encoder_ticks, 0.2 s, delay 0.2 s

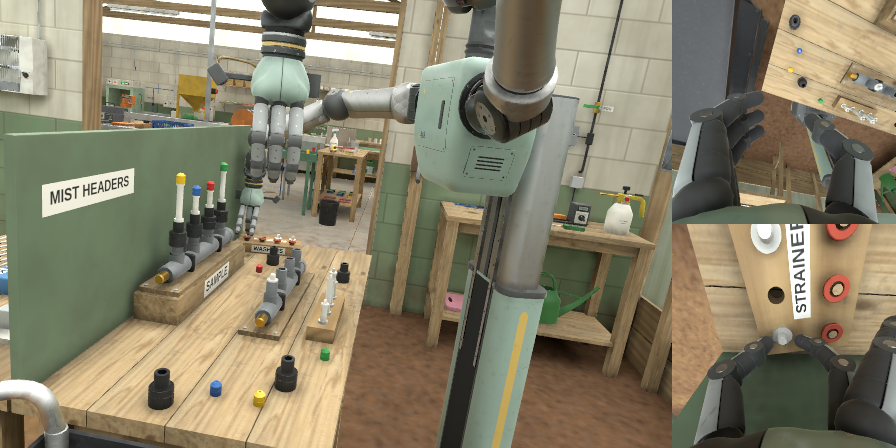R joints 88 57 -123 62 -57 16 17, 532 -558 56, 1 3 -100, 14 99 3, 23, tips 0 -21 145, 23 103 129, 0 20 147, -23 103 129. L joints 148 51 -143 101 -82 32 -143, 494 398 397, -1 0 -100, 0 -100 0, 47, tips 0 33 144, 23 -31 147, 0 -31 147, -23 -31 147. Torso joints 816. Base. Camera 512 1092 483, -16 -96 -22, -98 14 12
3044,2702,646,2751,1405,2232,2243,23,0,-21,145,23,103,129,0,20,147,-23,103,129,3732,2624,426,3201,1119,2408,417,47,0,33,144,23,-31,147,0,-31,147,-23,-31,147,816,0,0,2048

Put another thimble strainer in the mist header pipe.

3029,2697,648,2742,1417,2233,2244,23,0,-21,145,23,102,129,0,20,147,-23,102,129,3731,2623,426,3199,1119,2409,417,47,0,33,145,23,-32,146,0,-32,146,-23,-32,146,816,0,0,2048
